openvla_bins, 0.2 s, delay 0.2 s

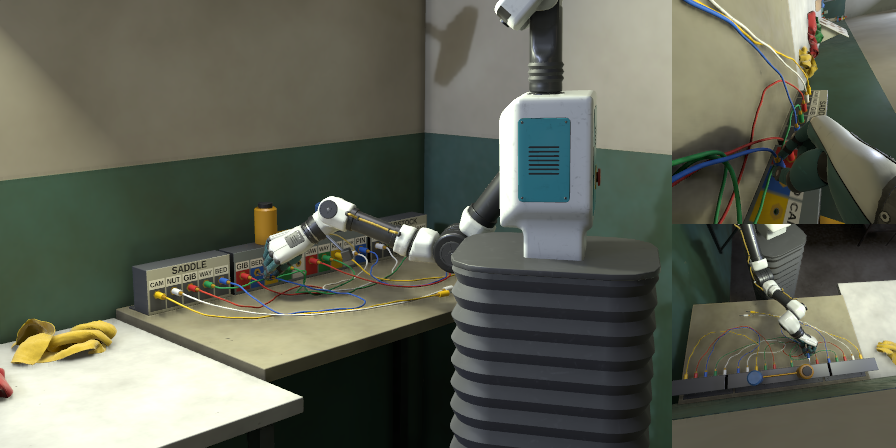R -156 123 2277, -46 62 64, -74 14 -66, 2, tips 14 36 125, 16 60 126, 7 44 64, -10 42 58, -22 41 52. Base. Camera 1442, -1 -98 -20

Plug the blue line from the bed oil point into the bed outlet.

129 128 128 128 128 128 1 128 128 128 128 128 128 128 128 128 128 128 128 128 128 128 128 128 128
